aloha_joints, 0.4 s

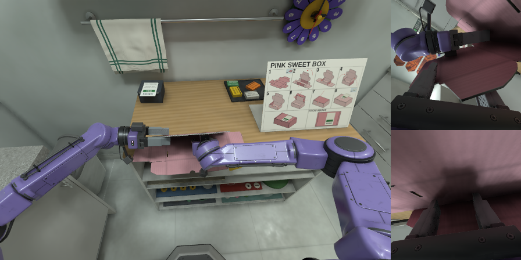R joints 78 34 80 114 -130 -89 118, 544 -55 871, 75 3 -66, -5 100 0, 60. L joints 44 57 124 104 -23 -53 -43, 498 80 976, 9 -98 -17, 91 15 -40, 66. Torso joints 727. Base. Camera 125 -4 1439, 65 -4 -76, -5 -100 0
[0.769, 0.994, 2.171, 1.812, -0.402, -0.934, -0.752, 0.70, 1.354, 0.590, 1.391, 1.986, -2.270, -1.560, 2.065, 0.64, 0.727, 0.000, 0.000, 0.000]

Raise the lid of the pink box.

[0.992, 0.825, 2.064, 1.477, -0.295, -1.123, -0.419, 0.69, 1.346, 0.585, 1.384, 1.961, -2.261, -1.532, 2.049, 0.64, 0.726, 0.000, 0.000, 0.000]
